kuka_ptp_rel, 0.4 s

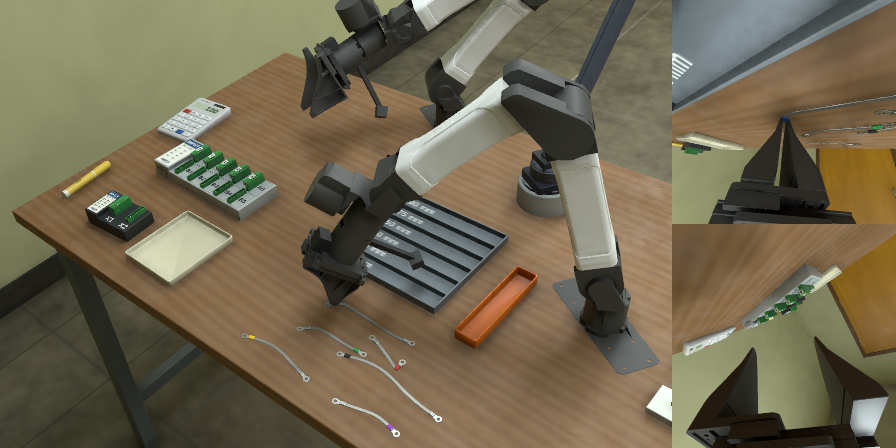R joints -14 -39 158 -5 69 11, 358 -304 114, 92 14 -37, -2 95 31, 75. L joints 28 17 115 16 100 14, 436 121 14, 55 -10 -83, 18 98 0, 5. Camera 610 959 878, -17 -75 -64, -96 28 -8

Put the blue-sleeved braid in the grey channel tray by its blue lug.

L: PTP_REL {A1 -1.37, A2 -6.92, A3 -0.62, A4 7.11, A5 -1.14, A6 -1.66}
L: GRIP(0.0)
